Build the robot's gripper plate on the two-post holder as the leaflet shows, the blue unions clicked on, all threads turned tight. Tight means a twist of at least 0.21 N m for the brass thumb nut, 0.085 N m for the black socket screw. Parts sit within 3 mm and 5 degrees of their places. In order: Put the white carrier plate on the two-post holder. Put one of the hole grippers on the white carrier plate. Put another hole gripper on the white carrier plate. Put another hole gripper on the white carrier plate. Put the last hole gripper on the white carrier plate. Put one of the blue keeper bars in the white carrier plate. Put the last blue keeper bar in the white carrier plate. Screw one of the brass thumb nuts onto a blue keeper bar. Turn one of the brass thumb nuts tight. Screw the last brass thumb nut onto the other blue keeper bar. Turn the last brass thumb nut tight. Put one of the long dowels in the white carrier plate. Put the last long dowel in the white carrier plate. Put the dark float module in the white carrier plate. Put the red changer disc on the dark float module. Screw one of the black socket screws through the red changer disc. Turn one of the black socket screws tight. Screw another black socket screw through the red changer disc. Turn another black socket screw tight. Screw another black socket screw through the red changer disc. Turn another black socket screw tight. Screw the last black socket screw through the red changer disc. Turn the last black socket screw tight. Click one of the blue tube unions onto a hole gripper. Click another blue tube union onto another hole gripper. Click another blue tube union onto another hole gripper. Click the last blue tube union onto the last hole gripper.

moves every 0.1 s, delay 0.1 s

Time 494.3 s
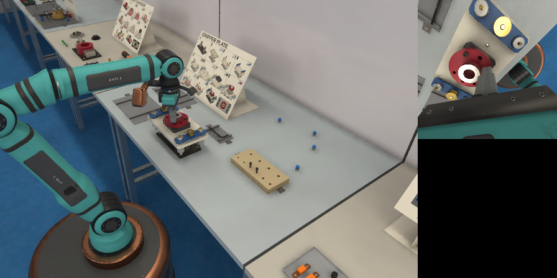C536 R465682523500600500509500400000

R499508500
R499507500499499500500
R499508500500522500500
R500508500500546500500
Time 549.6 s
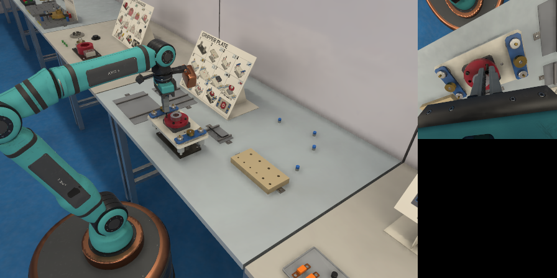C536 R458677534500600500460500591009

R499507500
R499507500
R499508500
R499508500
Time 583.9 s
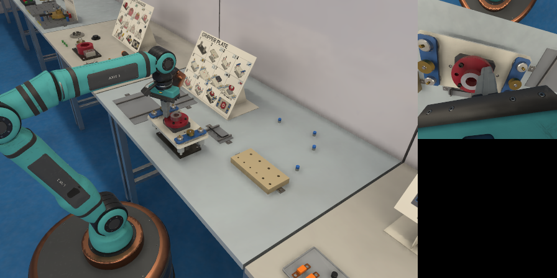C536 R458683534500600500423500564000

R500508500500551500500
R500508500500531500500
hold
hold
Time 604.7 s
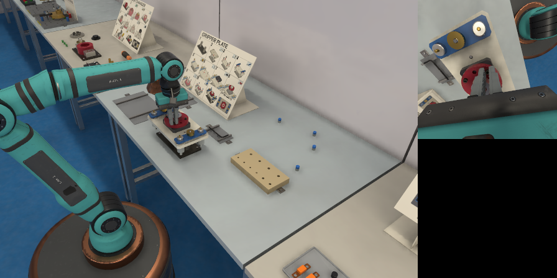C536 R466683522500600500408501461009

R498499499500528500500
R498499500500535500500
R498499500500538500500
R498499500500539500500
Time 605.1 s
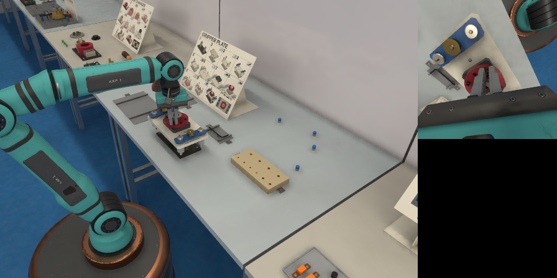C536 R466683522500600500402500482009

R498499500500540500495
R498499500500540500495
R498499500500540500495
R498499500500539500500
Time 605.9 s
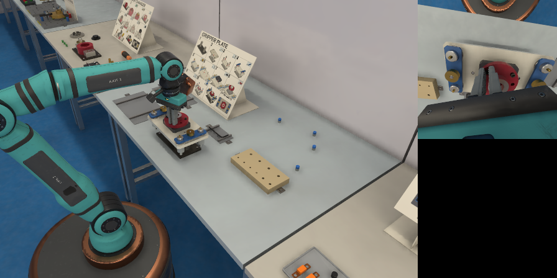C536 R465683522500600500424500565008

hold
hold
hold
hold
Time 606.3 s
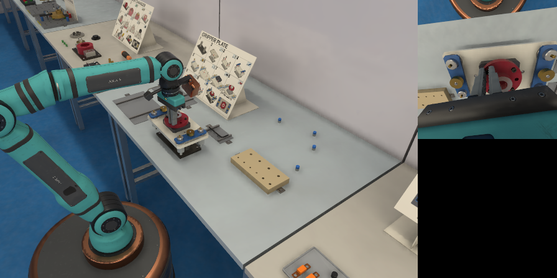C536 R465683522500600500434500575008

hold
R499499500500500500510
R499499500500500500507
hold
hold
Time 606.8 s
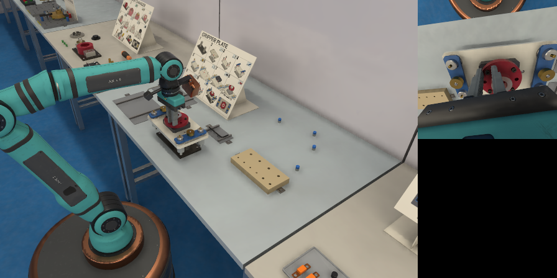C536 R465683523500600500434500576015

R500495500
R500486500
R506480498
R516477495
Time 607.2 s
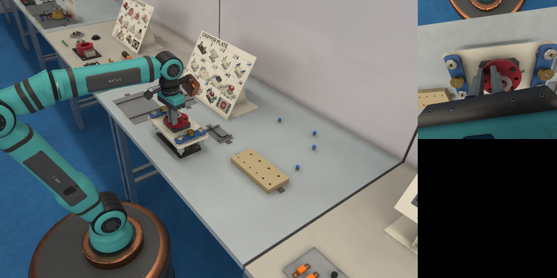C536 R465681523500600500434500576015

R532482490
R549489486
R562498482500500500516
R569504480
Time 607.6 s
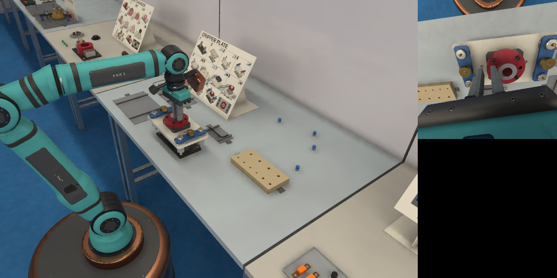C536 R475676520500600500434500576016

R572508478
R572511478
R573513478
R572515478
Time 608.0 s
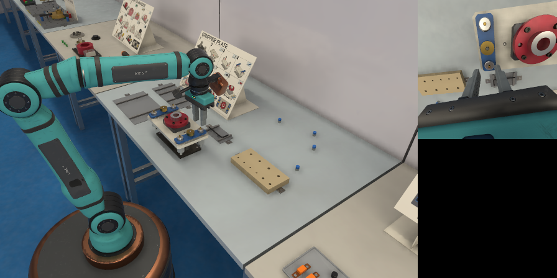C536 R496679514499600501434499576031

R572516478
R572517478
R572517478
R572517478
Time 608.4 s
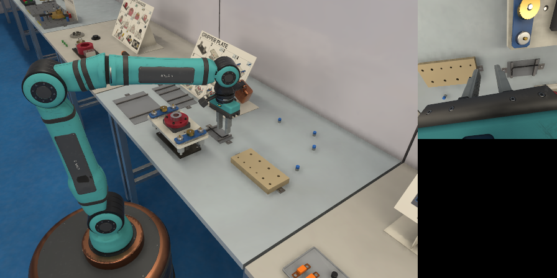C536 R518683507499600501434499576031

R572517478
R572517478
R572518479
R571518479
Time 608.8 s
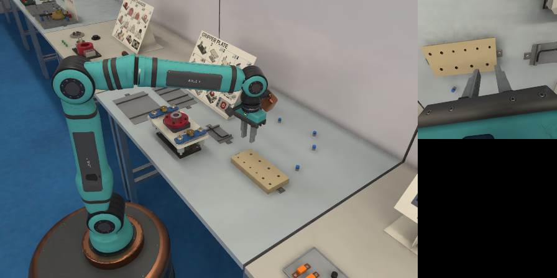C536 R541689500499600500434499576031

R571519479
R570520479
R568521480
R565522481
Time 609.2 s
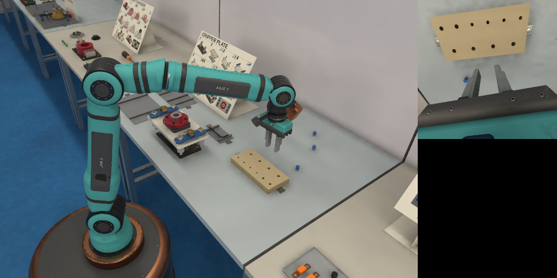C536 R562695494500600500434499576031

R555522484
R542521488
R526516492
R513509497
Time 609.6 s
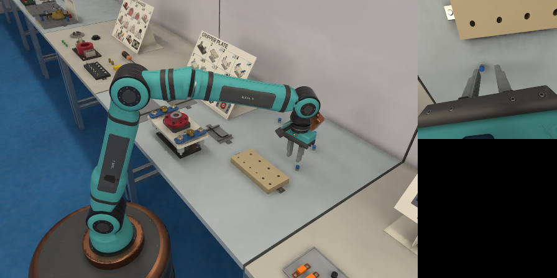C536 R579702489499600500434499576031

hold
R501500500
hold
hold
R498507501
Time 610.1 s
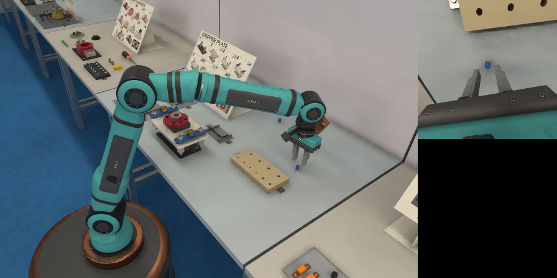C536 R581704488500600500434500575031

R498515501
R498521501
R499522501
R499516500
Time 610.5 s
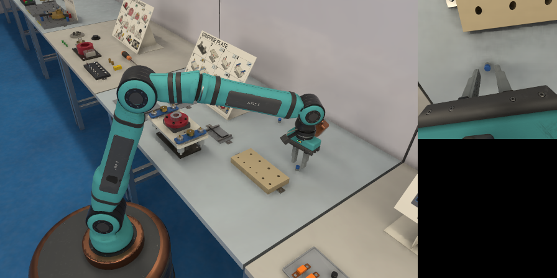C536 R581707488500600500434500575031

hold
hold
R498499501500500500469
hold
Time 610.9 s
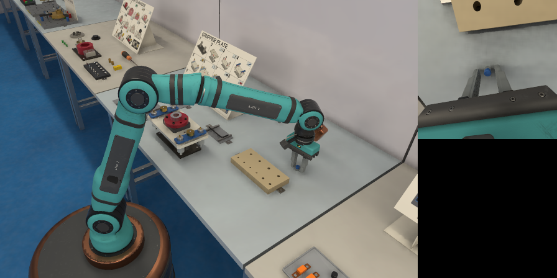C536 R581712488500600500434500575031

hold
R499499500
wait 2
R497489501
R492479503
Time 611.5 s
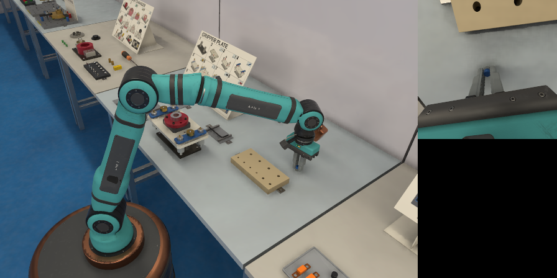C536 R581712488500600500434500575013

R478468507
R462463512
R446463517
R436465520
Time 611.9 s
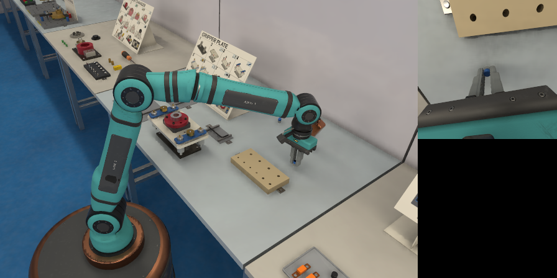C536 R575703490500600500434500575013

R431469522
R428472523
R427475523
R426476523
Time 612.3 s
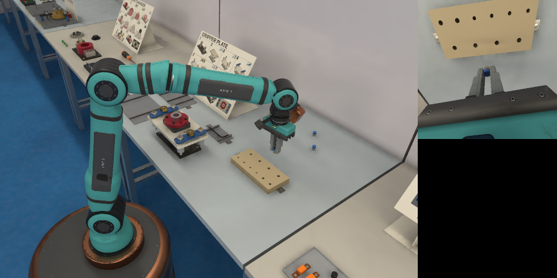C536 R554694497500600500434500575013

R426477523
R425478523
R425479523
R425480523
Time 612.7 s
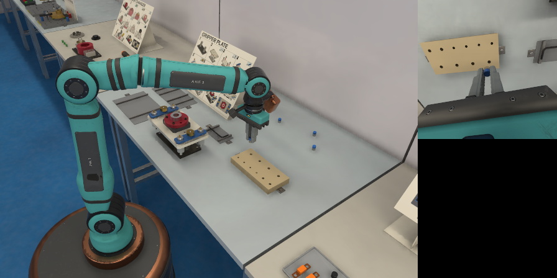C536 R532687504500600500434500575013

R425481523
R425483523
R427486522
R431489521
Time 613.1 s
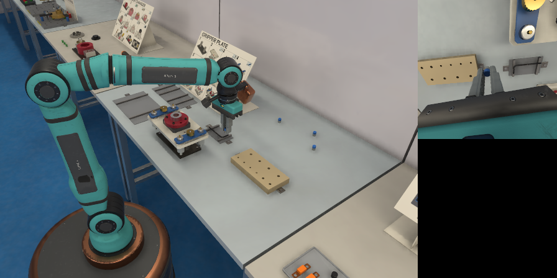C536 R510682511500600500434501575013

R444495517
R459500512
R476503507
hold
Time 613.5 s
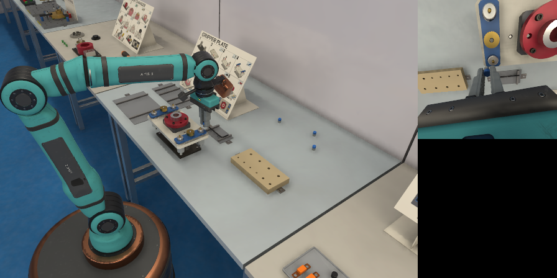C536 R493681516500600500434500575013

hold
R497499500
hold
hold
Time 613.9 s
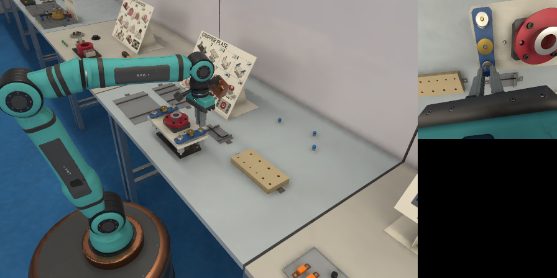C536 R492681517500600500434500575013

hold
R499500500
R499501500
R499503500
R499505500
